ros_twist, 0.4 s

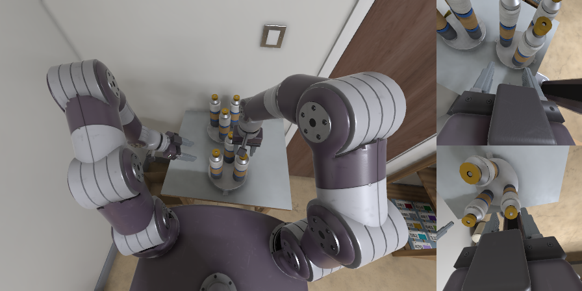R 368 -46 264, 1 0 -100, -1 -100 0, 50. L 376 164 207, 24 -66 -71, -94 -34 -1, 62. Base. Camera 11 9 839, 54 6 -84, 12 -99 0

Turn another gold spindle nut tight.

right_twist: {linear: {x: 0.082, y: 0.047, z: 0.000}, angular: {x: -0.03, y: 0.02, z: 2.09}}
right_gripper: {position: 0.050}
left_twist: {linear: {x: 0.000, y: 0.000, z: 0.000}, angular: {x: 0.00, y: 0.00, z: 0.00}}
left_gripper: {position: 0.062}
cmd_vel: {linear: {x: 0.000, y: 0.000}, angular: {z: 0.000}}
